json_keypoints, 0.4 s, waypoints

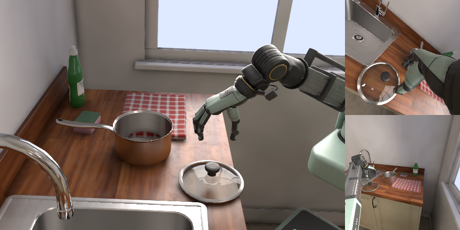R 238 604 136, 1 0 -100, 70 72 0, 70, tips 15 4 125, 21 89 126, 4 89 125, -12 90 122. Camera -269 1289 662, 61 -62 -49, -69 -72 4
{"arm": {"points": [236.7, 604.5, 256.2, 206.3, 572.0, 136.0, 268.9, 636.4, 136.3], "thumb": [15.0, 4.3, 125.0], "index": [21.0, 89.1, 125.7], "middle": [4.1, 89.2, 125.3], "ring": [-12.4, 89.7, 121.6]}}

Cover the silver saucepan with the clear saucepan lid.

{"arm": {"points": [223.7, 621.7, 225.4, 193.2, 588.8, 105.3, 253.8, 655.5, 105.4], "thumb": [15.1, 4.0, 125.0], "index": [21.0, 88.4, 125.1], "middle": [4.0, 89.4, 125.3], "ring": [-12.5, 89.7, 121.6]}}
